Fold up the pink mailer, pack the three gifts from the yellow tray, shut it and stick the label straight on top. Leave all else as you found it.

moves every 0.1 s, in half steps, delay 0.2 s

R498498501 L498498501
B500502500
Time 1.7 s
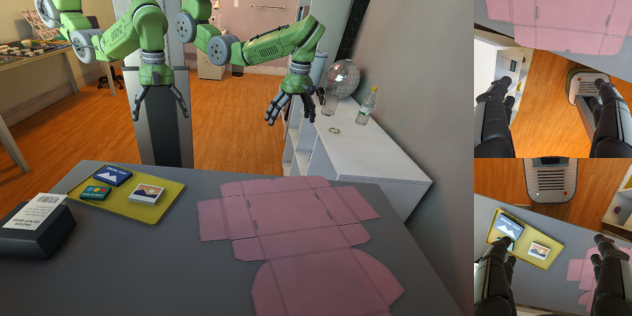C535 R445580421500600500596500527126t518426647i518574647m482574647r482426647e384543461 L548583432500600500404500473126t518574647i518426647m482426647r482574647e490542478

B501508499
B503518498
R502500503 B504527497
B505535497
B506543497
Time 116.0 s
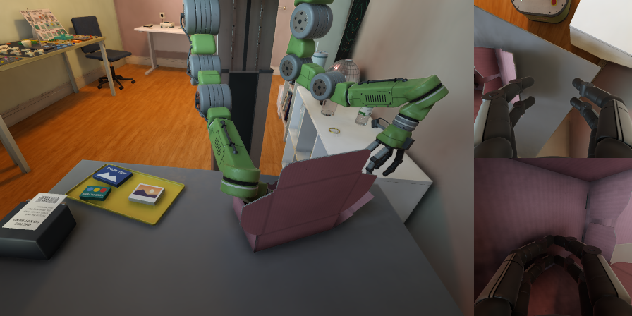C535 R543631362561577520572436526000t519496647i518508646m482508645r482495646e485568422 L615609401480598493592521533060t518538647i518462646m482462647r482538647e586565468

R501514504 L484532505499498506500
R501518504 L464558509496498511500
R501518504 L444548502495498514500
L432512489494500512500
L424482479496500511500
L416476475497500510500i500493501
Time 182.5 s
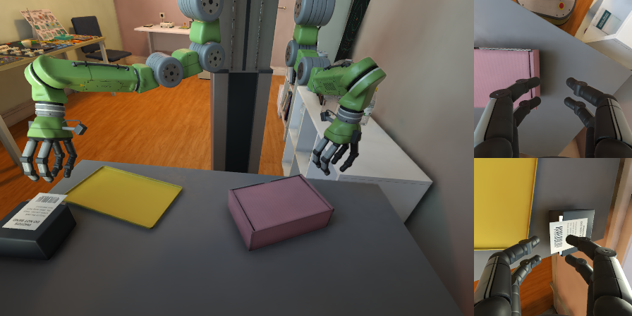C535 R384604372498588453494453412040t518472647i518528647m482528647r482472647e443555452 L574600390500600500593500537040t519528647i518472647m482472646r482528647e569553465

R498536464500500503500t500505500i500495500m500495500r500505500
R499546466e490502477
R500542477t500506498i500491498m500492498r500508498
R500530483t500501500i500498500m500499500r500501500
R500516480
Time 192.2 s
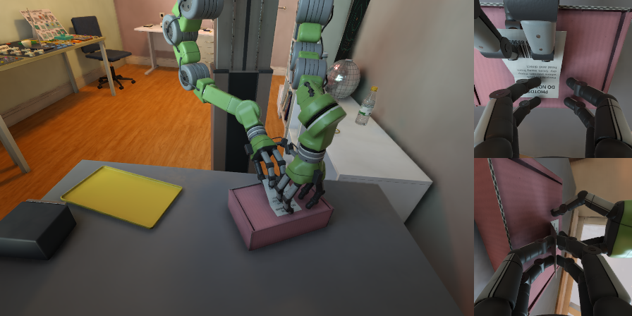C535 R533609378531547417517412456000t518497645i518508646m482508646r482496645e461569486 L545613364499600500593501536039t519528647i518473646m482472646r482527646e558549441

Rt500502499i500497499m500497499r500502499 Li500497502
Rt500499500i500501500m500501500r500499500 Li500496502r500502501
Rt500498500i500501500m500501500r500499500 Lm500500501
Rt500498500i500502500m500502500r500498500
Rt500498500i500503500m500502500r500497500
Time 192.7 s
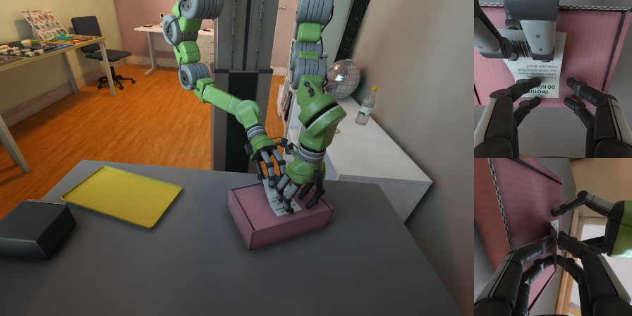C535 R533609378531547417517412456000t518495646i518509646m482509646r482495645e461569486 L545613364499600499593501536038t519528647i518473646m482472646r482527646e558550441

Rt500492500i500506500m500506500r500493500 Li500495501
Rt500491500i500504500m500505500r500491501 Lr500503500
Rt500490500m500503500r500491501 Li500495501
Rt500493501r500492502
R500498503
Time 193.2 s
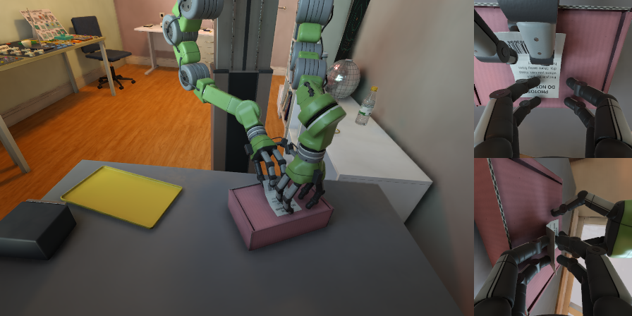C535 R533609378531547417517412456012t518486646i518514646m482514646r482487645e461570486 L545613364499600499593501536041t519528647i518471647m482472647r482528647e558550441

R495496514t500501500i500497499m500497499r500502500
R489494528t500507498i500492497m500492497r500510497 Li500498501
R484494539t500512496i500488495m500488495r500515495 Lr500501501
R482494543i500490496m500490496 Li500499500m500499500
R485496544t500498502i500507503m500507503r500495502 Li500500499r500500501
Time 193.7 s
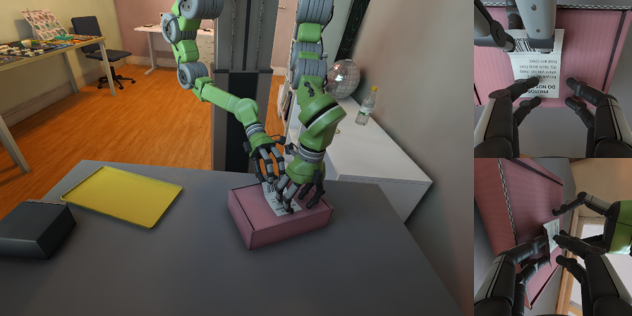C535 R531608382531547417517412456009t518485646i518510645m482510644r482488645e459569488 L545613364499600499593501536042t519528647i518470647m482472647r482529646e558550441

R480494537500502500500t500494503 Li500501500
R454492505497514500500 Li500501500
R426488468496528501500 Li500502500
R411486447494536499500
R407484442494538499500 Li500502499
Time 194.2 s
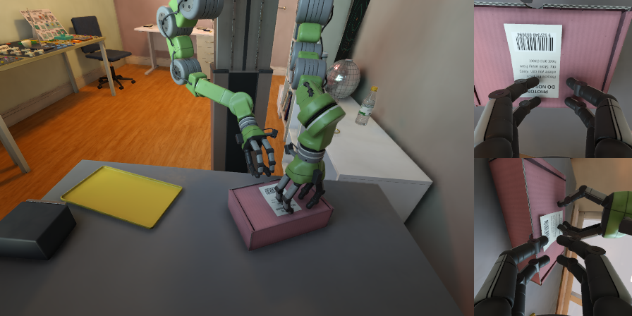C535 R523607388526546415514411456013t518485647i518514646m482514646r482486646e452567494 L545613364500600499593500536042t519528647i518470647m482472646r482529647e558550441

R406484441493538500500 Li500502499
R407484442490538500500 Lr500500501
R407486442490540500500
R412486446490536500500
R442490466493524500500
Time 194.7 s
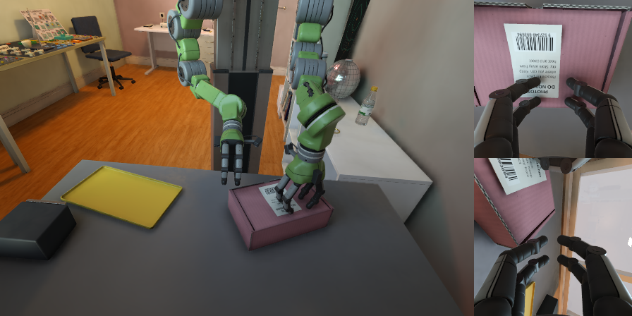C535 R498603373498541409500409459014t518485647i518515647m482515646r482486646e458569496 L545613364500600499593500536040t519528647i518472646m482472646r482528647e558550441

R478494487 Lm500501500r500499500
hold
R500498500
hold
Rt500497500i500503500m500503500r500496500 L501506504
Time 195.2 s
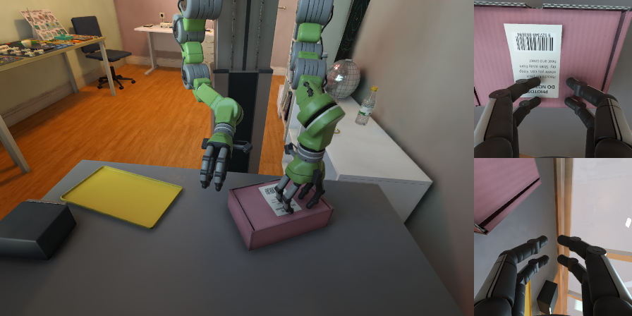C535 R488602367486537408494407463014t518485647i518515647m482515646r482486646e462571493 L545613364500600499593500536039t519528647i518472646m482472646r482528647e558550441

Rt500492500i500509500m500509500r500491500 L501496504
Rt500487500i500514500m500514500r500486500 L498484504m500501501
Rt500485500i500516500m500516500r500484500 L474484499
L451492494
L459510496
L483518498r500501500
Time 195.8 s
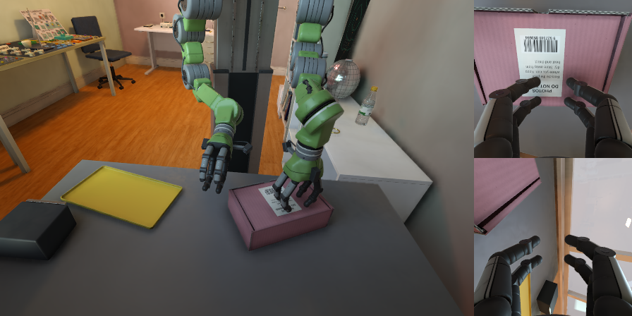C535 R488602367485537408494407463043t518470647i518529647m482529647r482471646e462571493 L542611364500600500593500536039t519528647i518472646m482472647r482528647e557548441

R501500502 L500516500
L502506503m500499500
L504494505500500500500m500498500
L502486509m500498500
L492484529
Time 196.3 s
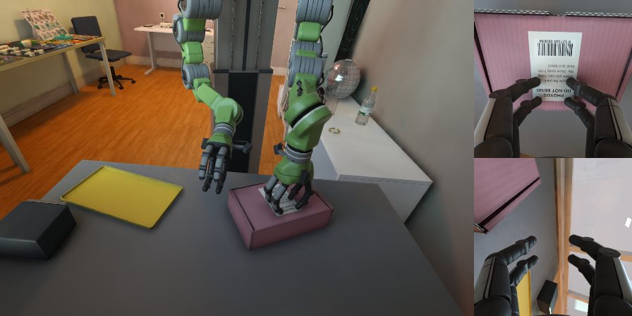C535 R488602368485537408494407463050t518467647i518533647m482533647r482467646e462571493 L538613363500600499593500536039t519528647i518472646m482473647r482528646e554548439

L479490556
L472496573
L474500569
L483512545
L495524516
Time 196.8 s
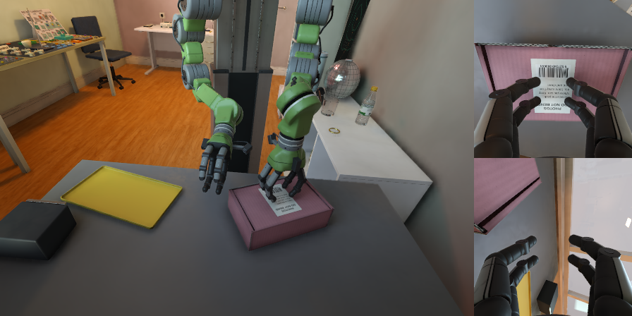C535 R488602367486537408494407463050t518467647i518533647m482533647r482467646e462571493 L534611374500600499593500536039t519528647i518472646m482472647r482528647e554551448

hold
L500504500
L501492504
L505482506
L527482512
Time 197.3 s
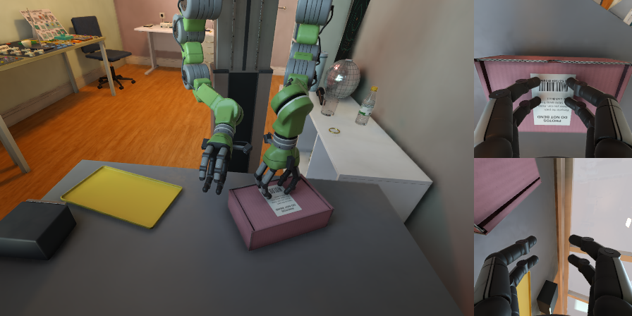C535 R488602367485538408494407463050t518467647i518533647m482533647r482467646e462571493 L533613378500600499593500536039t519528647i518472646m482472647r482528647e554553452

L544492519
L538510517
L516520508
L504518502
L500504500
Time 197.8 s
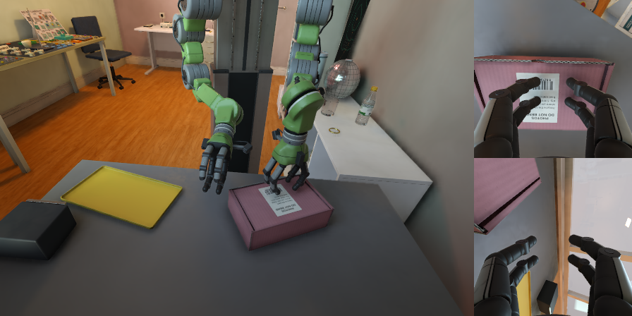C535 R488602368486537408494407463050t518467647i518533647m482533647r482467646e462571493 L539612381500600499593501536039t519528647i518472646m482472647r482529647e557553456

L501492502r500499500
L504478502
L522456509
L542444519
L568452524
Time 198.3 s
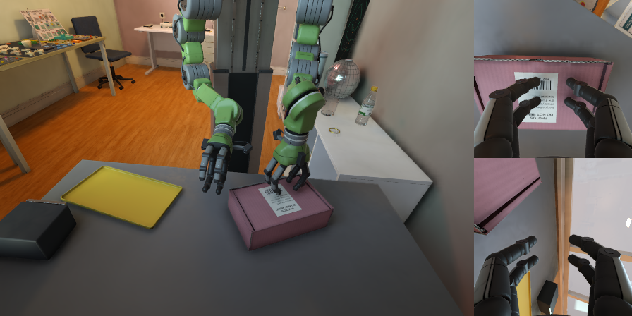C535 R488602367485538408494407463050t518467647i518533647m482533647r482467646e462571493 L540611380500600500593500536039t519528647i518472646m482472647r482528647e557553456

L585470527
L594482529e532506526
L594484529e532506526
L594484529e530504523
L588484527
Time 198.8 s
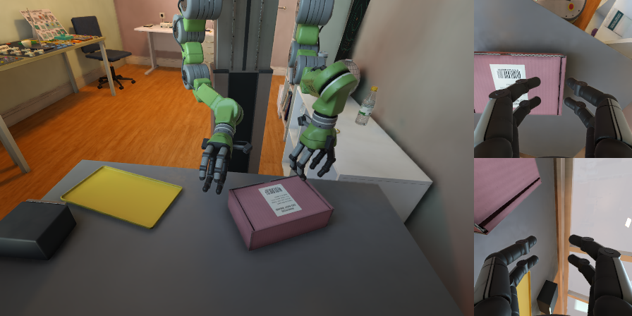C535 R488602367486537408494407463050t518467647i518533647m482533647r482467646e462572493 L559602386499600499593501536039t519528647i518472646m482472647r482528647e564552462

L557492520
L522496509
hold
hold
hold
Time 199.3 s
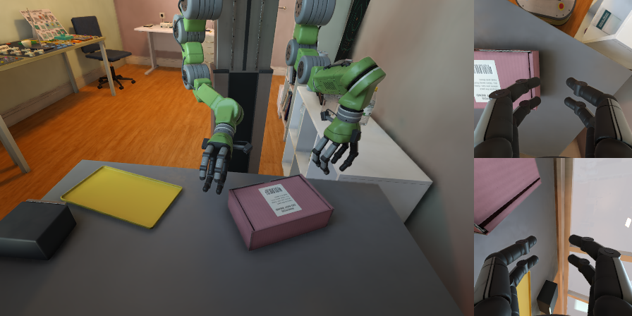C535 R488602367485537408495407463050t518467647i518533647m482533647r482467646e462572493 L574600391499600499593501536039t519528647i518473646m482472647r482528647e569552466

hold
hold
L498498501
hold
hold
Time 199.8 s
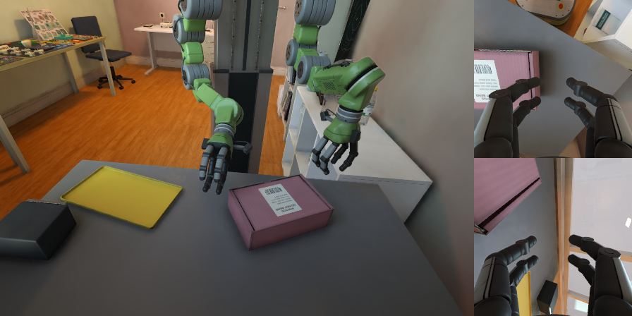C535 R488602367485537408494407463050t518467647i518533647m482533647r482467646e462572493 L574600390500600500593500536039t519528647i518473646m482472647r482528647e569552466

hold
hold
hold
hold
hold
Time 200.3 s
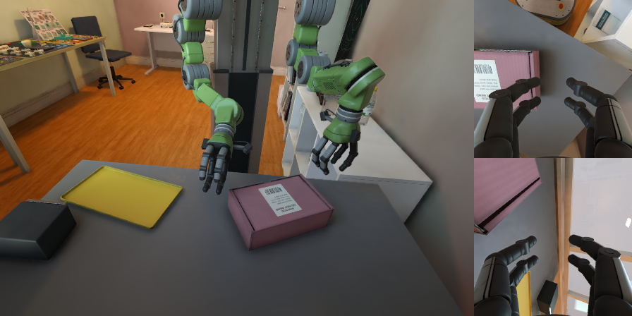C535 R488602367485537408494407463050t518467647i518533647m482533647r482467646e462572493 L573600390500600500593500536039t519528647i518472646m482472647r482528647e569552466

done
